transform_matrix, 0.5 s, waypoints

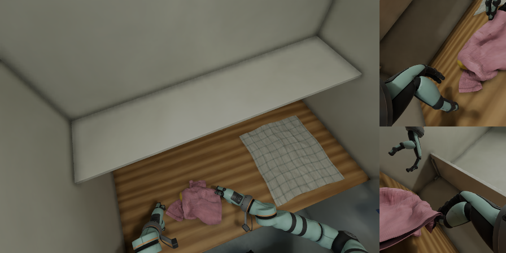R 509 -78 116, 61 33 -72, 63 35 69, 0, tips 12 31 105, 18 42 105, 4 39 105. L 522 167 133, 0 0 -100, -93 37 0, 59, tips 13 -4 105, 18 -75 105, 4 -75 105. Base. Camera 333 36 1003, 50 -15 -85, -45 -88 -11
right matrix: -0.486 0.629 0.606 0.509 0.874 0.354 0.333 -0.078 -0.005 0.692 -0.722 0.116; gripper: 0.000; thumb: 0.012 0.031 0.105; index: 0.018 0.042 0.105; middle: 0.004 0.039 0.105
left matrix: -0.369 -0.929 0.002 0.522 -0.929 0.369 -0.001 0.167 0.000 -0.002 -1.000 0.133; gripper: 0.059; thumb: 0.013 -0.004 0.105; index: 0.018 -0.075 0.105; middle: 0.004 -0.075 0.105
base: 0.000 0.000 0.000

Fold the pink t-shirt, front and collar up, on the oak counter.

right matrix: -0.423 0.628 0.653 0.509 0.906 0.298 0.300 -0.123 -0.007 0.719 -0.695 0.086; thumb: 0.018 0.067 0.084; index: 0.014 0.017 0.091; middle: 0.004 0.028 0.098
left matrix: -0.355 -0.935 0.006 0.522 -0.935 0.355 -0.001 0.167 -0.001 -0.006 -1.000 0.133; thumb: 0.013 -0.003 0.105; index: 0.018 -0.075 0.106
